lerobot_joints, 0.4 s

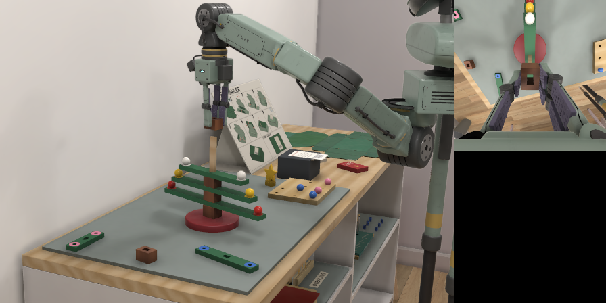R joints -55 117 71 87 62 108 -4, 707 40 284, 0 0 -100, -61 -79 0, 27. Torso joints 609. Base. Camera 542 1618 585, 8 -97 -24, -100 -9 2
{"j1.pos": -55.2, "j2.pos": 117.3, "j3.pos": 71.0, "j4.pos": 87.3, "j5.pos": 62.0, "j6.pos": 108.1, "j7.pos": -3.7, "grip.pos": 23, "t1.pos": 608.8, "forward.pos": 0.0, "left.pos": 0.0, "turn_left.pos": 0.0}

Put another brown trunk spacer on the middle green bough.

{"j1.pos": -55.4, "j2.pos": 116.7, "j3.pos": 71.4, "j4.pos": 88.2, "j5.pos": 62.4, "j6.pos": 107.3, "j7.pos": -3.9, "grip.pos": 15, "t1.pos": 608.8, "forward.pos": -0.1, "left.pos": 0.2, "turn_left.pos": 0.0}
